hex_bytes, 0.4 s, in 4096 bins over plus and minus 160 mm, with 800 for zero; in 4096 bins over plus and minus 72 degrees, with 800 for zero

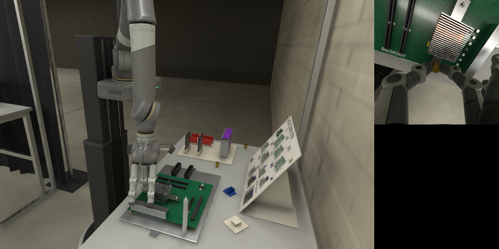R -132 496 708, 0 100 -6, 2 -6 -100, 11, tips 0 -20 175, 30 112 168, 0 14 177, -30 112 167. Base. Camera 566, 1 34 94, 100 -3 0

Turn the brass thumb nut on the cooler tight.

7FB7FF7FF8067E0A15FFF8008008008007948348008008008007C1826800800800
